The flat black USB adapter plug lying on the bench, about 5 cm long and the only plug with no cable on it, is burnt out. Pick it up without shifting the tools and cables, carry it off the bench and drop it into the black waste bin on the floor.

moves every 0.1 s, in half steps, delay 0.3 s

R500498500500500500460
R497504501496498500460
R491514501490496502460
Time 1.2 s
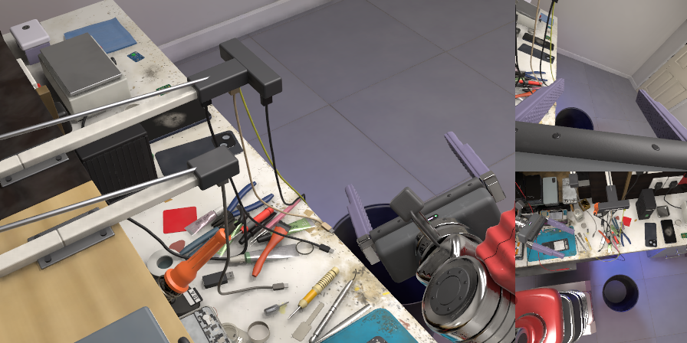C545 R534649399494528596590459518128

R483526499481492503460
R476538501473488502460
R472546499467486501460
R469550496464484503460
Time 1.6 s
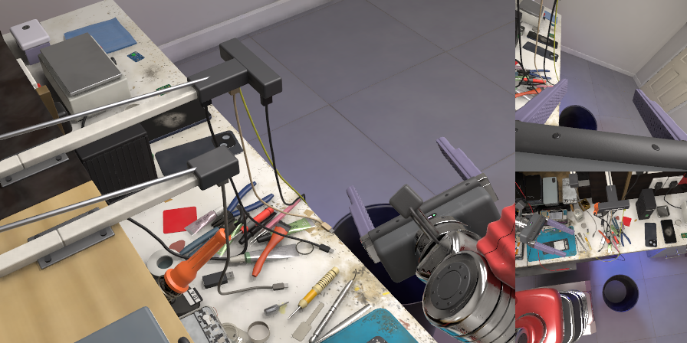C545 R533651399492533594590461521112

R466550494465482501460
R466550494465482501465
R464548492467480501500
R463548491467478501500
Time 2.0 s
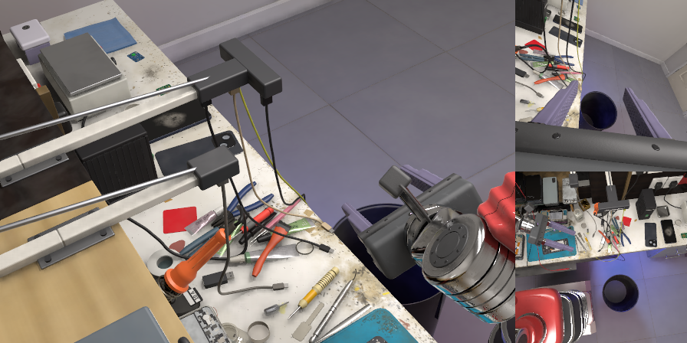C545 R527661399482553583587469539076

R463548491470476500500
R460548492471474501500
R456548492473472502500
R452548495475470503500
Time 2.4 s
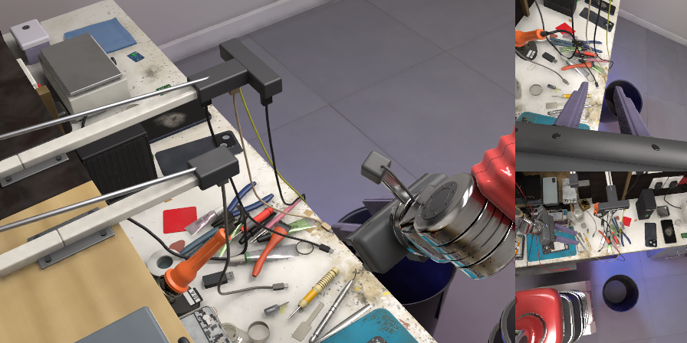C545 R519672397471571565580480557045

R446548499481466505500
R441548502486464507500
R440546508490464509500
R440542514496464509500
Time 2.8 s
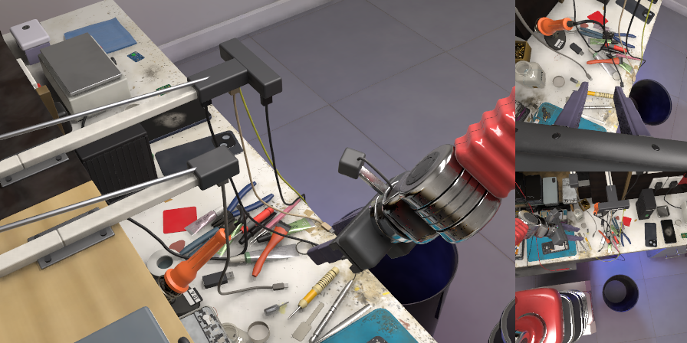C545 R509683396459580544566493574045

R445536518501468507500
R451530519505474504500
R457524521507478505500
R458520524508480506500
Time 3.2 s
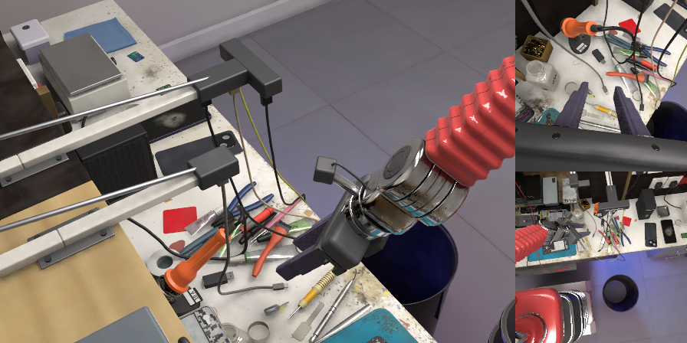C545 R496693399446579528545500589045

R463516526511482505500
R465512527511484505500
R471508523509488504500
R478506517507490503500
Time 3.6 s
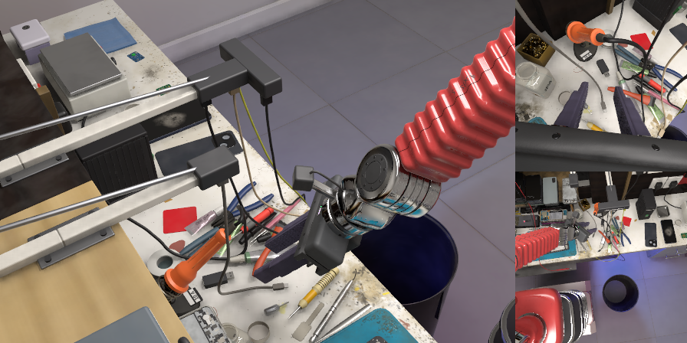C545 R487698403439576523531496595045

R487502510
hold
hold
R500496500
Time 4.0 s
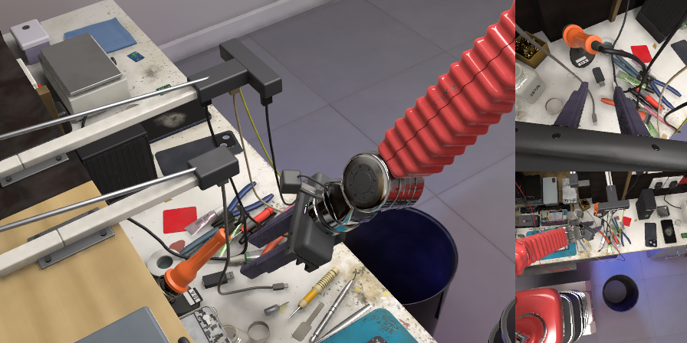C545 R481700408436573522522491597045

hold
R497500501502500501490
R486506503502498501500
R470514505
R457526510500496500500
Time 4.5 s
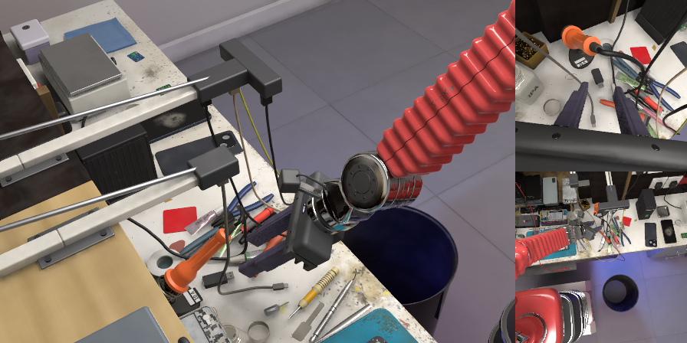C545 R481700408435573522522490597045

R450534512500494500500
R453540509496492498500
R461538505494494498500
R470532505495494496500
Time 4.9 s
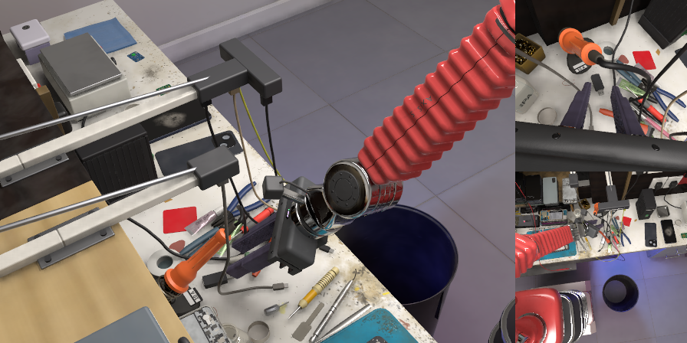C545 R474705410435573521520490597035

R476524501495494496500
R483518499497496497500
R487514499497498497500
hold
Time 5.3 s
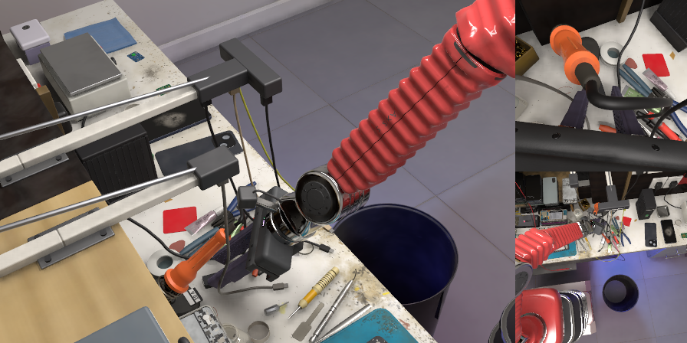C545 R466713411436575516515492599035

R497500501
hold
R500498500500500500465
hold
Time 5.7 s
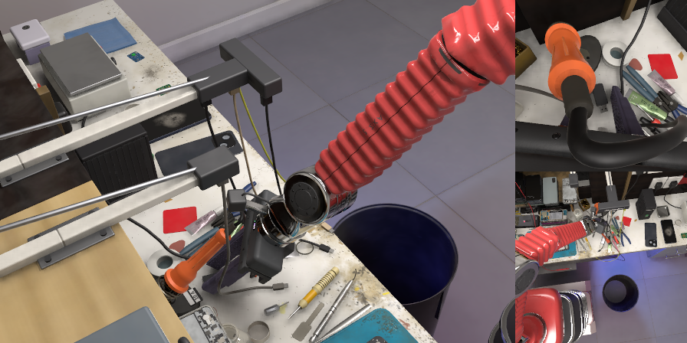C545 R464716411437577513514494599035

hold
hold
hold
hold
hold
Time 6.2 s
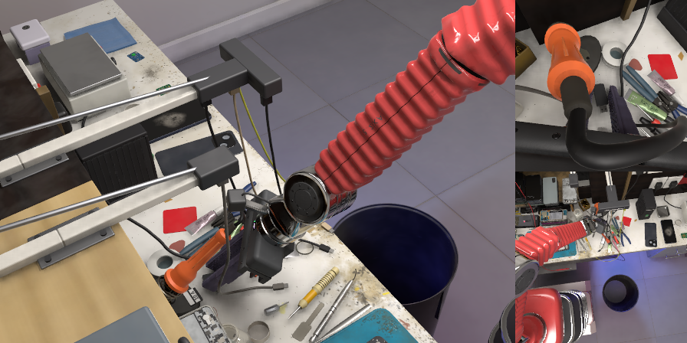C545 R464716411437577513514494599022

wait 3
R499496497
R499494497
hold
hold
R503496499
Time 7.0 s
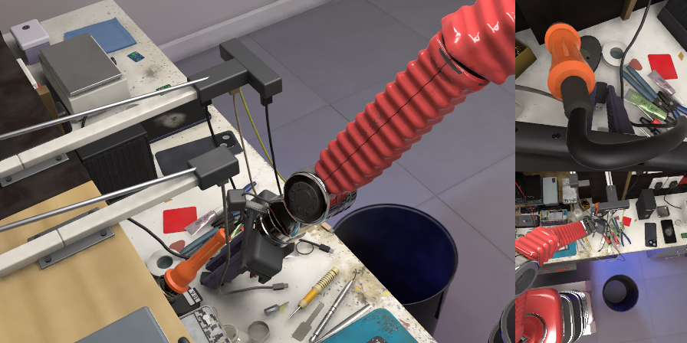C545 R464716411437577513514494599019

R510486496
R521472491499500502500
R536458487
R550448484499502502500
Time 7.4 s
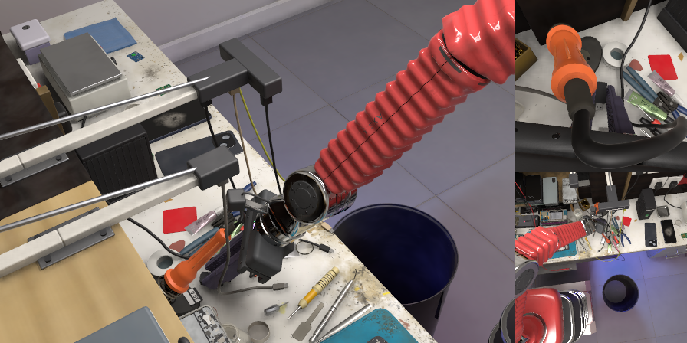C545 R464716411437577513514494599019

R570442483497502501500
R585440483494502498500
R598448489493502495500
R606462496492502492500
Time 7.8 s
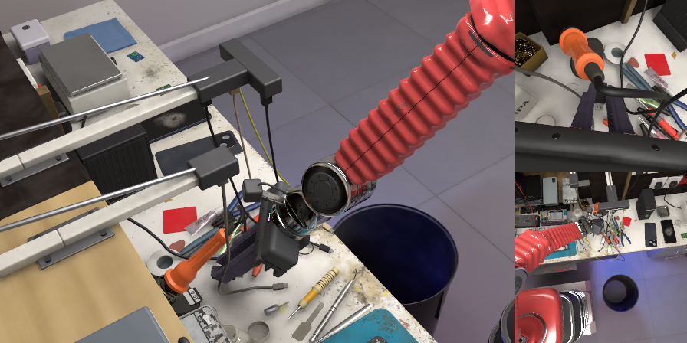C545 R471708408436576513514495599019

R611476505491504490500
R613488514492506488500
R614502523494508489500
R612514533496510488500
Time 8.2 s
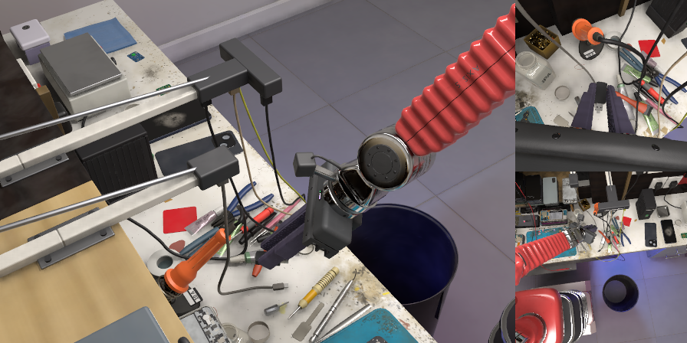C545 R490697405438578511516498599019

R607526544498512488500
R601538555501516487500
R592550564502518486500
R586560570502518484500
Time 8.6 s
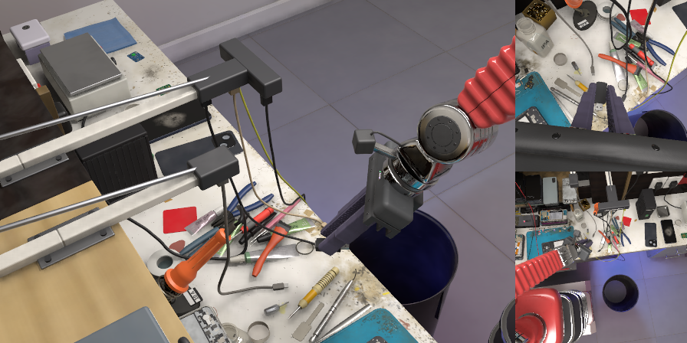C545 R513696410444582510521502598019

R575568574501516483500
R564572576501516483500
R554578579500518485500
R546580577500518485500
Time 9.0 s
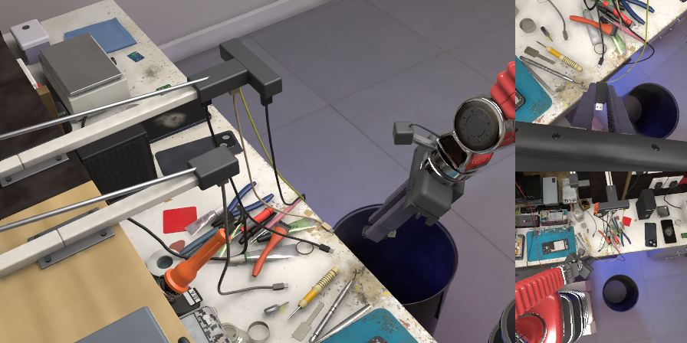C545 R532705422453587516532499595019

R537582578501516487500
R531582578501514487500
R524582577500514489500
R518582577499514491500
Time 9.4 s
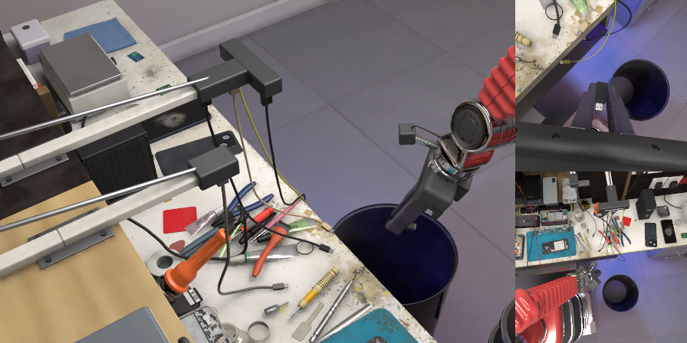C545 R543720438466592520543496590019

R514582577499514493500
R510582576498514495500
R505580576500514496500
R502580574502512496500
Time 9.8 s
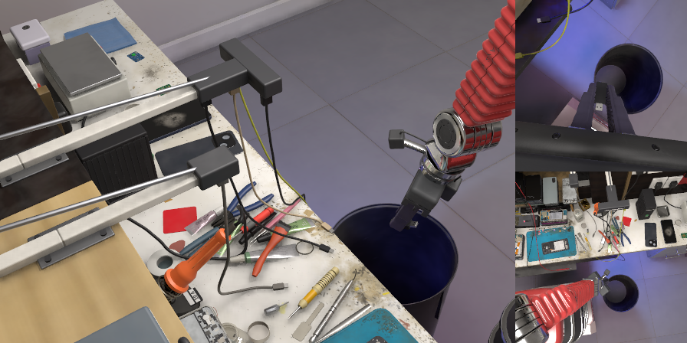C545 R549738454475594523551493586019

R499580575501512498500
R499580575502512501500
R497580575502512501500
R494580573502512501500
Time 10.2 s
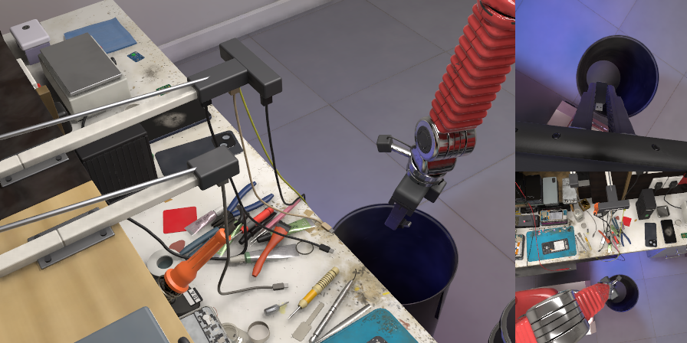C545 R550755470481595523559492581019

R494578571501512503500
R494570567503510503500
R493552553503508503500
R494534536
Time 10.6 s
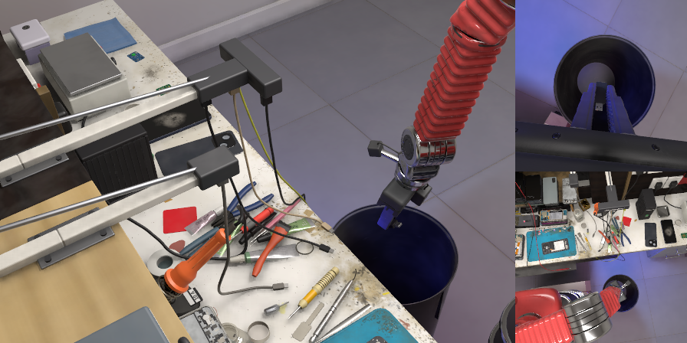C545 R550773486484596525566492575019

R494516519502502501500
hold
hold
hold
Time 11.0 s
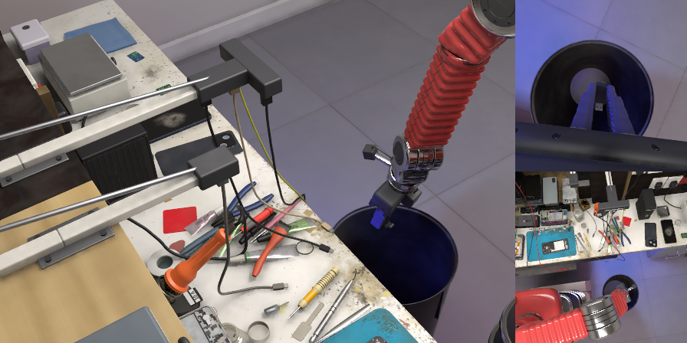C545 R549786497483595526570493571019

R501498498500500500531
hold
hold
R500496500
hold
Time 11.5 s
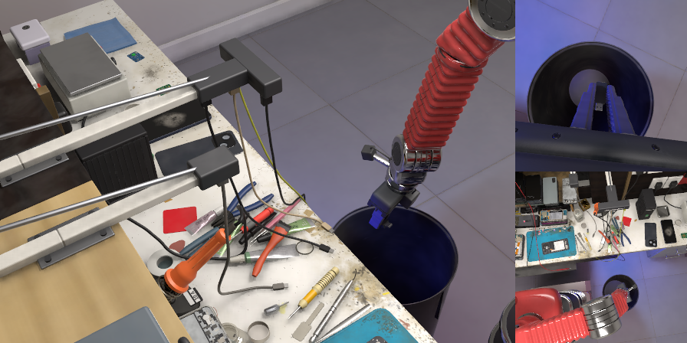C545 R549787498483595527570492571019

hold
hold
hold
R500490494
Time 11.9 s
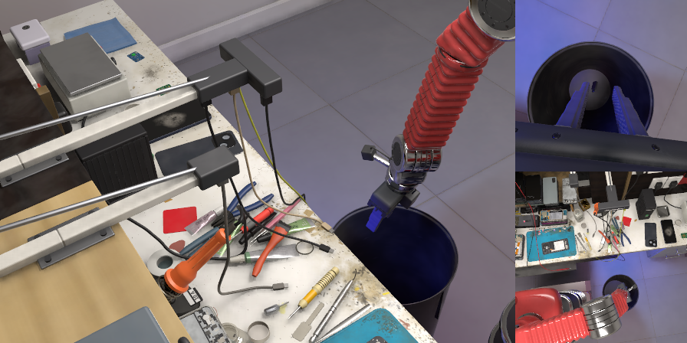C545 R549786498483595527570492571045

R502478484500498500500
R504464469501496498500
R502450458499494497500
R503448456499492497500
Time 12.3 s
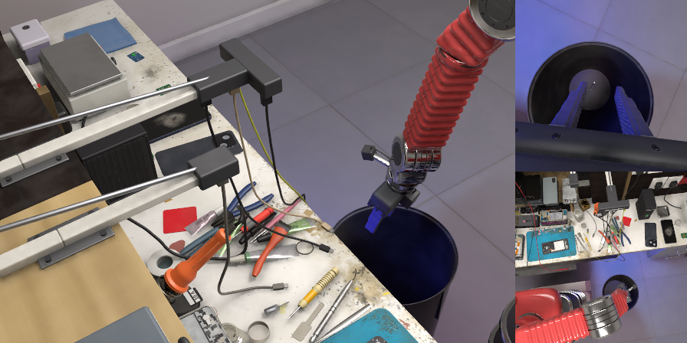C545 R549786498483595527570492571050

R504458465
R503476477498496499500
R502490490
hold
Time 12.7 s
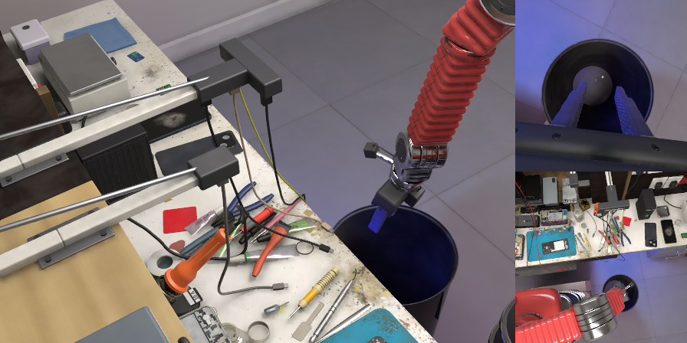C545 R549777490484595526567491574050

hold
hold
R500496500
hold
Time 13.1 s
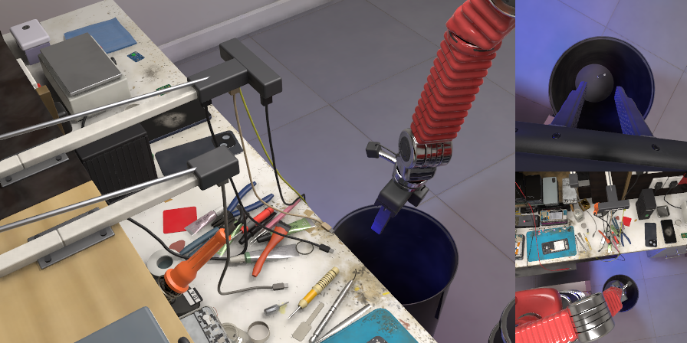C545 R549774487483595525566492575050

hold
hold
hold
hold
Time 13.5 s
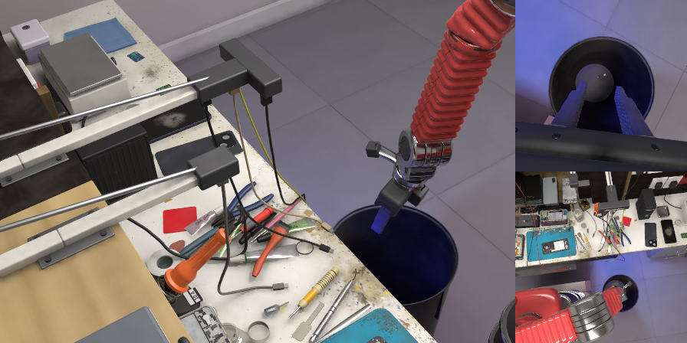C545 R549774487483595525566492575050

hold
hold
hold
hold
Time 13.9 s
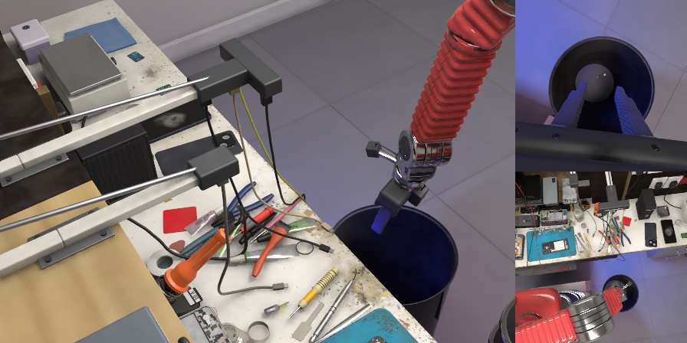C545 R549774487483595525566492575050

done
